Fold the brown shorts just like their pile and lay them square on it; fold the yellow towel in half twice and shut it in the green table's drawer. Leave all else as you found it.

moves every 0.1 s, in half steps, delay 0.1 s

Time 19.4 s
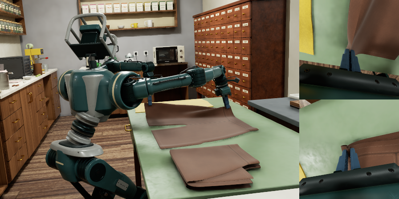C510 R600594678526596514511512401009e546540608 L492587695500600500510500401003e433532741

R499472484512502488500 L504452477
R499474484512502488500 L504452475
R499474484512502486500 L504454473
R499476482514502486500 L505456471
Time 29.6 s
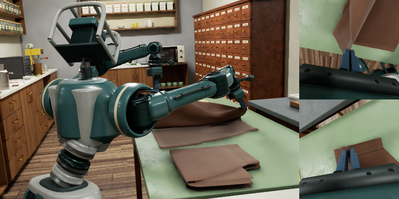C510 R606582619546582533511531406009e553539531 L501559627499600501511501401003e430523641

R498500498502500502500 L503466453504498499500e506456473
R499500496 L502482451504498499500e508466476
R499502494502500502500 L501496445506498501500e515478479
R499504494504500501500 L505506441506500501500e521486478
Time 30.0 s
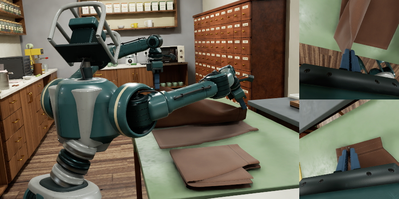C510 R605582619546582534511532406009e554539530 L502553617500600504513504401003e432515636

R499506494504498501500 L506510436506500501500
R499508494504498501500 L504512439506500501500
R499508492503500504500 L505514441506500501500
R501508492503500504500 L505522444508500501500
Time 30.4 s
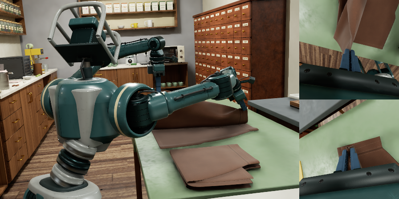C510 R605584617544582536511535407009e555540527 L503555604499600509513509401003e436512631

R501510494505498503500 L506528448508500501500
R501512492505498505500 L505536453506500501500
R501512492505498505500 L505542453506500501500
R503514491505498505500 L505546455508500501500
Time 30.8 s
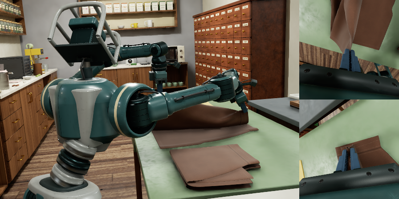C510 R605586616541582539510538408009e556541524 L504561593498599515513515402003e442512626

R505516491505500503500 L503548457508500501500
R503516491505500503500 L504550459508500501500e530504473
R501514492505498505500 L504548461506500501500e530504471
R503514491507498505500 L506548463506500501500
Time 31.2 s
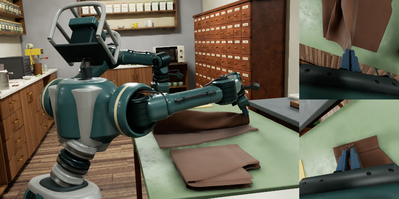C510 R606589614538582542510542410009e557543521 L505572584497598521513521403003e449513621

R503516491507498505500 L504550463506500501500
R503518491505498505500 L504552465508500501500
R503518491505498505500 L503552467508500501500e534530474
R503520491505498505500 L503554471506500501500e532530475
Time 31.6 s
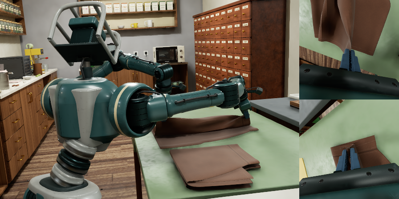C510 R606592612534582546510546412009e559545517 L506582576496596526512527404003e456516615

R503520491505498505500 L504556475506500501500
R501518494505498503500 L503558479508500501500
R501520494505498503500 L503558479506500501500
R503520493505498503500 L502550486506500501500
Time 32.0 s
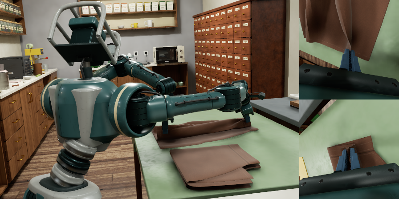C510 R606597610531581549509549413009e559548515 L507594571495595532512532406003e462522609

R503514493503498504500 L500538490
R500508498 L501522496
R500504500
hold
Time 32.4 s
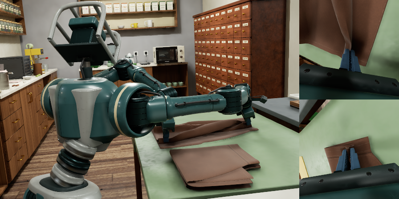C510 R607599609529581551509551414009e560550513 L507601569495594534512534407003e465526606

hold
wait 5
R500500500498500500504 L500500498498500498504
R500500498494500499510 L499500496494500499508
R501500496488500498500 L501500494490500500500
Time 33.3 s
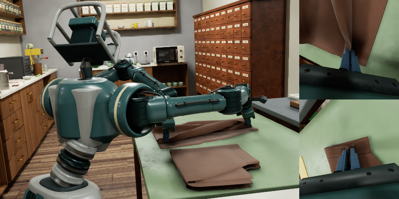C510 R607599609529581551509550414009e560550513 L507601569495594533512533406003e465526606

R501502494484500499500 L501500494488500498508
R501502494482500499500 L501502492488500498500
R501500494482500499507 L501502492486500498507
R501500494484500499500 L503500491486500498500
